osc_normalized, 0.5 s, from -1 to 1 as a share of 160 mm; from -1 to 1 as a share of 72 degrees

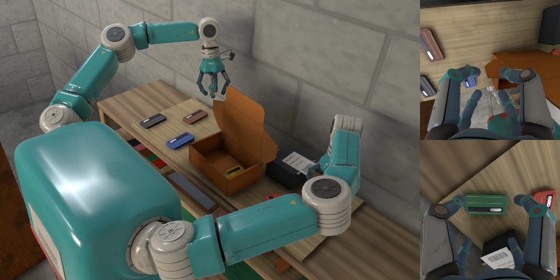R 598 -285 99, 1 1 -100, -25 97 1, 100, tips 0 -56 123, 56 0 123, 0 57 123, -57 0 123. L 558 191 221, -2 -21 -98, 65 -74 14, 45, tips 0 29 123, 29 0 123, 0 -29 123, -29 0 123. Base. Camera -191 -643 853, 53 60 -60, 76 -65 3

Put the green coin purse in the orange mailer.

[0.068, -0.028, -0.066, -0.002, 0.005, -0.014, -0.59, 0.000, 0.000, 0.000, 0.000, 0.000, 0.000, 0.000, 0.000, 0.000, 0.000, 0.000, 0.000, 0.000, 0.000, 0.000, 0.000, 0.000, 0.000, 0.29, 0.000, 0.000, 0.000, 0.000, 0.000, 0.000, 0.000, 0.000, 0.000, 0.000, 0.000, 0.000, 0.000, 0.000, 0.000]
